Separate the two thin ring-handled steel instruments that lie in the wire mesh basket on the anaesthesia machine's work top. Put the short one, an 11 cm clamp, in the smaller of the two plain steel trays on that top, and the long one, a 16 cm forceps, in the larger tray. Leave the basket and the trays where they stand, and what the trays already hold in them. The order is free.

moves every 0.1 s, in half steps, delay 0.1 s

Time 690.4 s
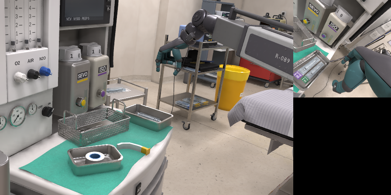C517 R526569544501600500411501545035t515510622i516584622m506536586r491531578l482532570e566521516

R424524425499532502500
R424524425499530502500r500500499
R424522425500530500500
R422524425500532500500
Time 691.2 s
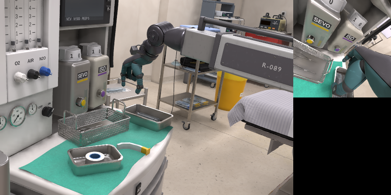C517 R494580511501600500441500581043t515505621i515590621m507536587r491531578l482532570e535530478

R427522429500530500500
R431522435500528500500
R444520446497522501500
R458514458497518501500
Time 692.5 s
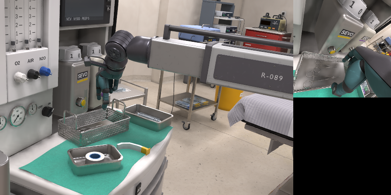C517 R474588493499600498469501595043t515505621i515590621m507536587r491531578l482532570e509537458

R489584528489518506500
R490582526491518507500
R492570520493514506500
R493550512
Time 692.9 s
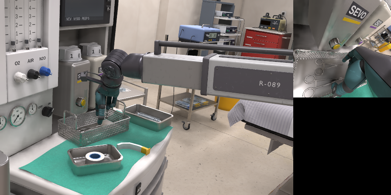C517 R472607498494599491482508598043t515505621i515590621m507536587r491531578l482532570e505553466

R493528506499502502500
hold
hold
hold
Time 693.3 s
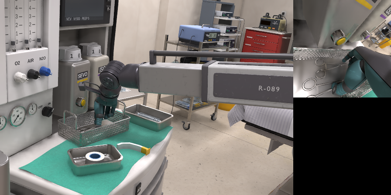C517 R471613500492599490484509598043t515505621i515590621m507536587r491531578l482532570e505557467

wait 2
R498504499501502498500
R498506499
R498508499
R500508500
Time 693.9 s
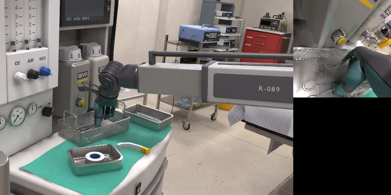C517 R471613499493599490485509598043t515505621i515590621m507536587r491531578l482532570e504557467

R500500500t498500500
Ri499500500
Rt500500499
Rt502500500
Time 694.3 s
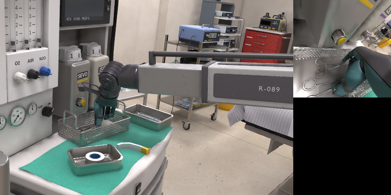C517 R471613499493599490485509598043t513505621i515590621m507536587r491531578l482532570e504557467

hold
hold
R498498499
R498498499498502499500
R502496494494510498500
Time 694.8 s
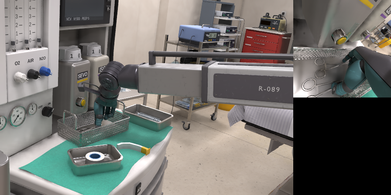C517 R471613499493599490485509598043t515505621i515590621m507536587r491531578l482532570e504557467

R506496490493520497500
R508496486491526496500
R506496485491528496500
R505496487490528498500
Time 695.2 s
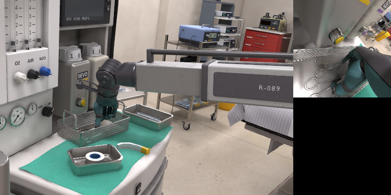C517 R472612497493599486498514599043t515505621i515590621m507536587r491531578l482532570e502555466

R505498487488526498500
R504498484488526498500
R502496484489526500500
R502496484489526500500
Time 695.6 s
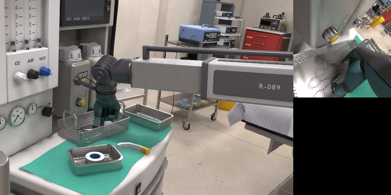C517 R474612494491598480518522596043t515505621i515590621m507536587r491531578l482532570e499553466

R499496485489524500500
R497494492494516500500
R496492499
hold
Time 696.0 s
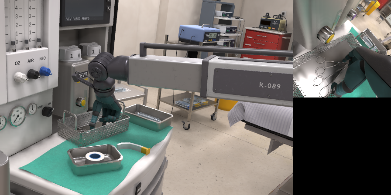C517 R474610491486596476534528590043t515505621i515590621m507536587r491531578l482532570e497551467

hold
hold
R490504505503490497500t500503496i501497495
R482506508508482497500t500507490i501493490
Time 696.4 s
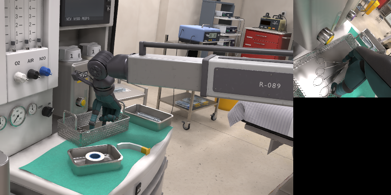C517 R474610491486596476534528590043t515505621i515590621m507536587r491531578l482532570e496551467

R482506508508480497500t500510486i501491485
R487506506510480495500t501510489i501490488
R490506505510478495500t501510492i501490493
R492506505510478497500t501510495i501489497
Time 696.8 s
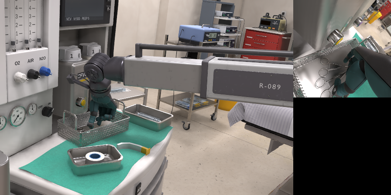C517 R470611493493598480522521595028t516515609i516580608m507536587r491531578l482532570e494553466

R492506505509480499500t501510497i501491499
R492506503510480497500t501505499
R493506502510478497500t501503500i501495500
R493506502509478499500
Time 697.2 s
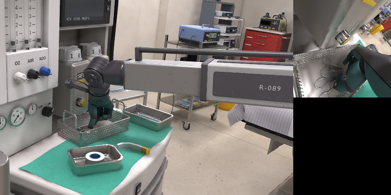C517 R469612494498599486506514599012t517526604i517569605m507536587r491531578l482532570e494555464

R493506502509478499500t500501500
R492506503511480500500t500502500
R492506503511480500500t500500499i500498499m500500499
R493506502509480499500t500503498i500495497m500499497r500499497l501500498
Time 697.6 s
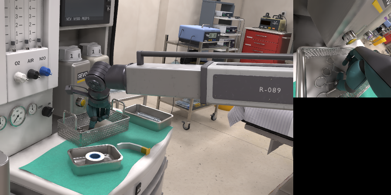C517 R468614495500600493490507599009t518528604i518566605m507536587r491531578l482532570e496557462

R497504501506488500500t500501500i499500500m499500500r500500499l501501500
Ri500502501
Rt500500501m500501502r500501501
R498502499l500500501
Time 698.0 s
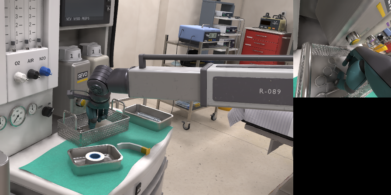C517 R467614495501600498481503598006t518529604i518564605m506536586r491531577l482532570e498559461

hold
hold
R500500500500494500500
R501502498500486500500
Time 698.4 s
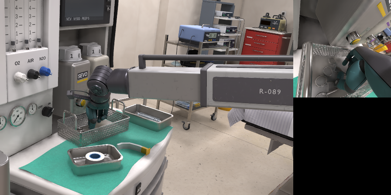C517 R467615495501600498481503598007t518530604i518566605m506536587r491532578l482532570e498559461

R501506496498480499500
R501506496498478499500
R501506496498484499500
R501508498499492502500
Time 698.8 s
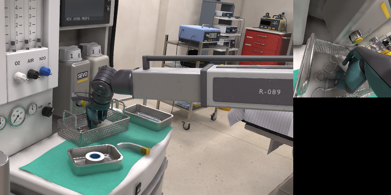C517 R467616494501600497468503595007t518530604i518566605m507537587r491532578l482532570e501560461

R500510500
R500510500500500500500
R497510501
R500500500
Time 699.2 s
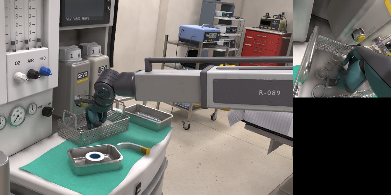C517 R468617494501600497465503593007t517530604i518566605m507537587r491532578l482532570e502561462

R500500500
hold
hold
hold
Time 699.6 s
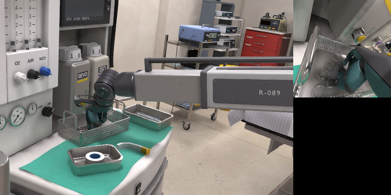C517 R468617494501600497465504593007t517530604i518566605m507537587r491532578l482532570e502561462

hold
Rt500501500i499499499
Rt500504500i500496499
Rt500505500i500495499
hold
Ri500501500
hold
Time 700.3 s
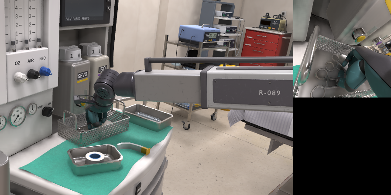C517 R468618494501600497465504593000t517534604i518562604m507536587r491532578l482532570e502561462

Rt500502500
Rt500502500
Rt500503500
Rt500503500
hold
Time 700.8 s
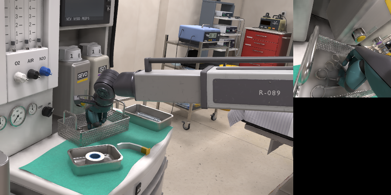C517 R468618494501600497465504593000t517536604i518564604m507537587r491532578l482532570e502561462

Rt500501500
R498502499t500499499i500497499m500499498r500499498l501500499
Rm500498496r500499496l501500497
R498504499l501499496
Rt500501499m500498496r500499496l501499496
